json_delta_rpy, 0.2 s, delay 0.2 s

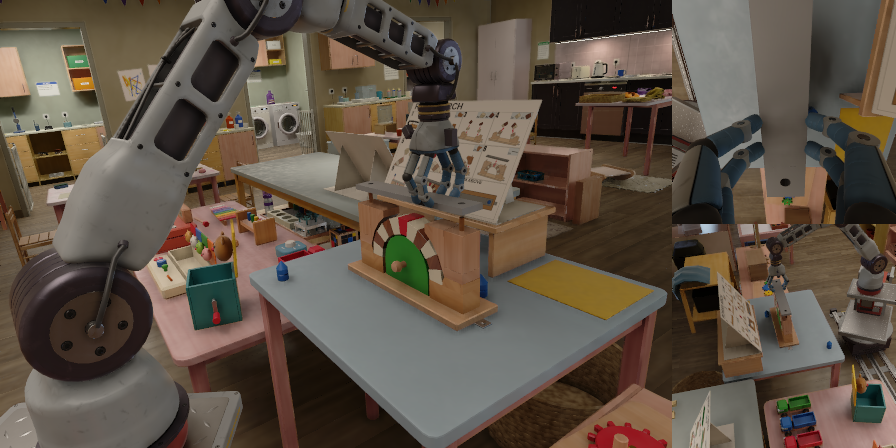R 728 -477 235, 0 0 -100, 54 -84 0, 46, tips 18 -31 146, 18 31 146, -18 31 146, -18 -31 146. Base. Camera -126 -319 472, 95 5 -31, 2 -100 -9

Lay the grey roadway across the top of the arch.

{"arm": {"position": {"x": -0.1, "y": 0.2, "z": -8.2}, "rotation": {"roll": 0.6, "pitch": -0.2, "yaw": 0.0}, "grip": 0.25}}
